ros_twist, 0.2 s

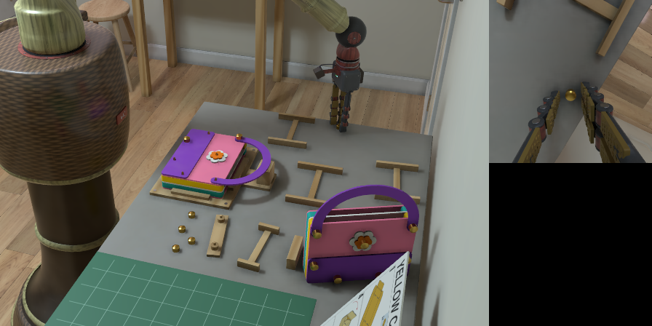R 756 285 23, -1 0 -100, -49 87 0, 34. Base. Camera 926 -1307 973, -23 79 -57, 96 28 0

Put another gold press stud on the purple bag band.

twist: {linear: {x: 0.000, y: 0.000, z: 0.000}, angular: {x: 0.00, y: 0.00, z: 0.00}}
gripper: {position: 0.000}
cmd_vel: {linear: {x: 0.000, y: 0.000}, angular: {z: 0.00}}
